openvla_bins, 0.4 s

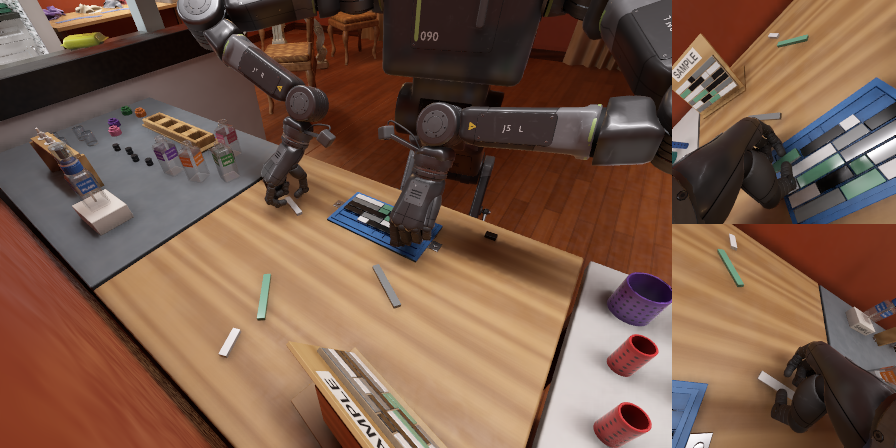R -105 -53 772, 17 68 71, -84 47 -25, 10, tips 17 29 107, 18 65 108, 6 43 74, -10 40 66, -22 39 59. L 144 26 655, 20 62 76, 58 -70 42, 3, tips 19 -33 107, 18 -58 108, 7 -45 65, -10 -42 58, -22 -41 52. Base. Camera 490, -6 -74 -67

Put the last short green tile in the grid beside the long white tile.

128 128 127 128 128 128 26 128 128 128 128 128 128 128 128 128 128 128 128 128 128 128 129 128 128 128 128 128 0 128 128 128 128 128 128 128 128 128 128 128 128 128 128 128 128 128 128
